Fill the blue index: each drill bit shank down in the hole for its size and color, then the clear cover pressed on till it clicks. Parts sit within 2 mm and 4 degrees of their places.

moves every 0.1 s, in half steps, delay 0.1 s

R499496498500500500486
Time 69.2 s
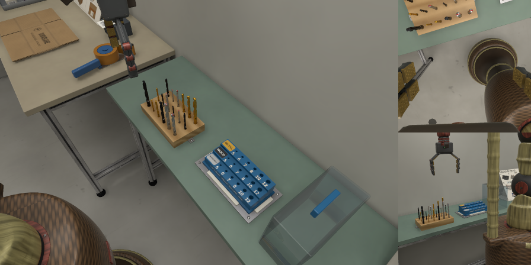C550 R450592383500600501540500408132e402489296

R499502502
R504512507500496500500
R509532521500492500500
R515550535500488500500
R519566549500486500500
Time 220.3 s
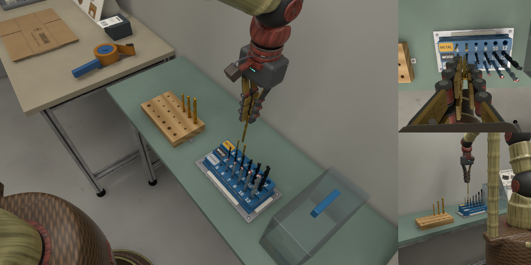C550 R529616358500600501560501420005e444505310

R522540479
R506536493
R499526496
R497512497
hold
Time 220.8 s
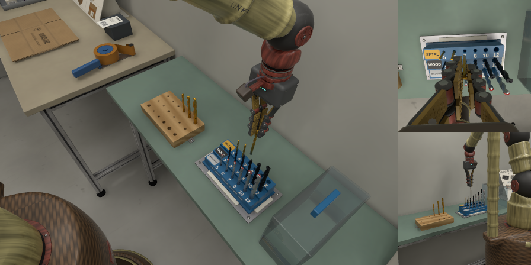C550 R534625354500600500560500420005e450509310

hold
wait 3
R499514498
R499532498
R499546498
R501544498
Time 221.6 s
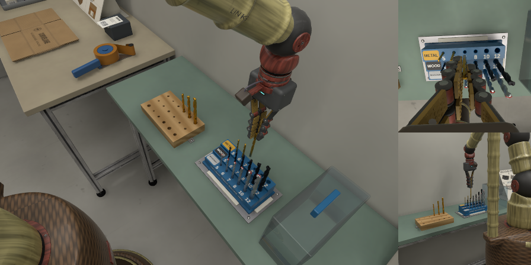C550 R534629354500600500560500420005e451511310

R497538497
R497530497
R497526497
R499528498
R499522498
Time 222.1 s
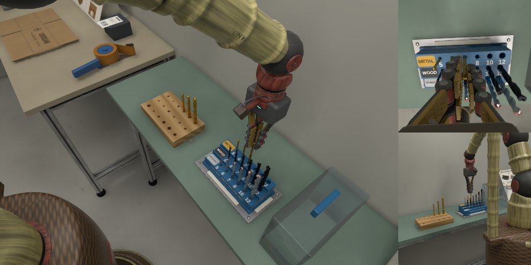C550 R534639354500600500560500420005e454514312

R499514498
R499504496
hold
hold
R499498498
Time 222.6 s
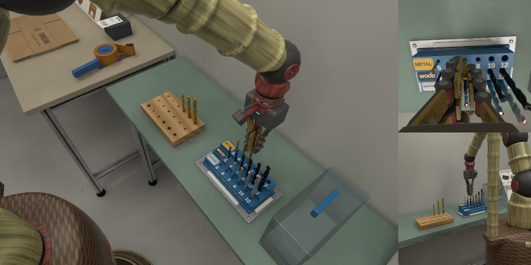C550 R534643354500600500560500420005e455516313

hold
hold
R499498498500500500510
R499498498500500500508
hold
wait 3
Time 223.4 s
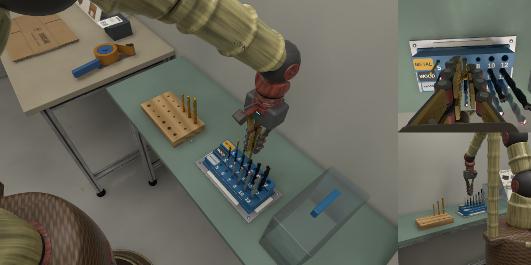C550 R534643354500600500560500420010e456516313

hold
hold
R499482498
R499466498
R498446499
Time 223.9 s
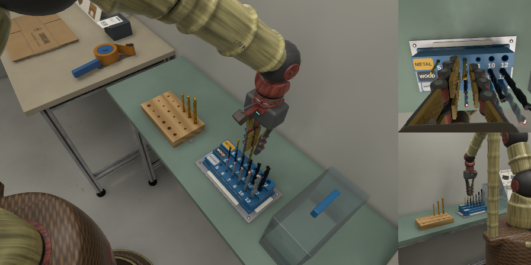C550 R534642354500600500560500420014e455516313

R491436504
R476436524
R456446546
R439462568
R431470580
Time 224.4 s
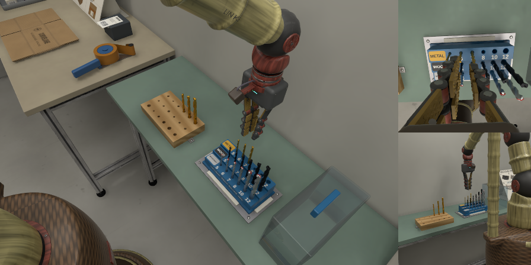C550 R529629359501600500560500420014e449510312

R426480585
R426484585
R427490583
R427492583
R424496584
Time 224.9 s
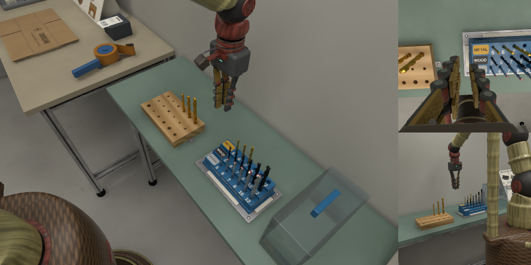C550 R511624381501600500560499420014e439507320

R424498584
R424502584
R427506583
R430520580
R436534571
